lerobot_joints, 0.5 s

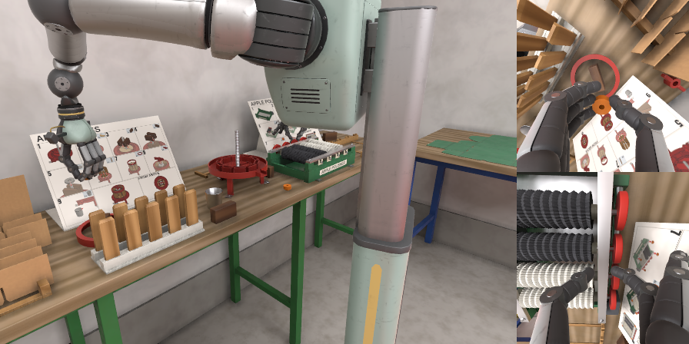R joints 90 93 -106 86 -73 2 97, 345 -654 123, 0 1 -100, 97 -24 0, 23, tips 0 -22 145, 23 96 135, 0 19 146, -23 93 137. L joints 101 24 -116 71 -73 16 -29, 635 201 192, 0 1 -100, 97 23 0, 19, tips 0 18 145, 23 -12 144, 0 -18 146, -23 -17 146. Torso joints 831. Base. Camera -154 772 499, 40 -85 -34, -90 -43 -1
{"right_j1.pos": 89.7, "right_j2.pos": 93.4, "right_j3.pos": -106.5, "right_j4.pos": 85.9, "right_j5.pos": -73.0, "right_j6.pos": 1.6, "right_j7.pos": 96.7, "right_grip.pos": 18, "right_thumb_x.pos": 0.0, "right_thumb_y.pos": -21.7, "right_thumb_z.pos": 144.6, "right_index_x.pos": 23.0, "right_index_y.pos": 96.2, "right_index_z.pos": 134.8, "right_middle_x.pos": 0.0, "right_middle_y.pos": 19.3, "right_middle_z.pos": 146.4, "right_ring_x.pos": -23.0, "right_ring_y.pos": 92.7, "right_ring_z.pos": 137.0, "left_j1.pos": 100.6, "left_j2.pos": 23.5, "left_j3.pos": -116.0, "left_j4.pos": 71.0, "left_j5.pos": -72.9, "left_j6.pos": 15.8, "left_j7.pos": -29.1, "left_grip.pos": 15, "left_thumb_x.pos": 0.0, "left_thumb_y.pos": 18.1, "left_thumb_z.pos": 144.8, "left_index_x.pos": 23.0, "left_index_y.pos": -11.5, "left_index_z.pos": 144.0, "left_middle_x.pos": 0.0, "left_middle_y.pos": -18.2, "left_middle_z.pos": 146.2, "left_ring_x.pos": -23.0, "left_ring_y.pos": -16.7, "left_ring_z.pos": 145.6, "t1.pos": 831.3, "forward.pos": 0.0, "left.pos": 0.0, "turn_left.pos": 0.0}

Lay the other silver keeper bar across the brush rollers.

{"right_j1.pos": 88.5, "right_j2.pos": 93.8, "right_j3.pos": -102.0, "right_j4.pos": 105.4, "right_j5.pos": -77.7, "right_j6.pos": -3.0, "right_j7.pos": 68.4, "right_grip.pos": 19, "right_thumb_x.pos": 0.0, "right_thumb_y.pos": -22.0, "right_thumb_z.pos": 144.5, "right_index_x.pos": 23.0, "right_index_y.pos": 102.8, "right_index_z.pos": 129.6, "right_middle_x.pos": 0.0, "right_middle_y.pos": 19.6, "right_middle_z.pos": 146.5, "right_ring_x.pos": -23.0, "right_ring_y.pos": 102.6, "right_ring_z.pos": 129.4, "left_j1.pos": 101.3, "left_j2.pos": 23.1, "left_j3.pos": -116.7, "left_j4.pos": 71.5, "left_j5.pos": -72.6, "left_j6.pos": 16.5, "left_j7.pos": -26.6, "left_grip.pos": 3, "left_thumb_x.pos": 0.0, "left_thumb_y.pos": 5.3, "left_thumb_z.pos": 139.9, "left_index_x.pos": 23.0, "left_index_y.pos": -11.6, "left_index_z.pos": 143.8, "left_middle_x.pos": 0.0, "left_middle_y.pos": -8.1, "left_middle_z.pos": 142.6, "left_ring_x.pos": -23.0, "left_ring_y.pos": -7.9, "left_ring_z.pos": 142.7, "t1.pos": 831.3, "forward.pos": 0.0, "left.pos": 0.0, "turn_left.pos": 0.0}
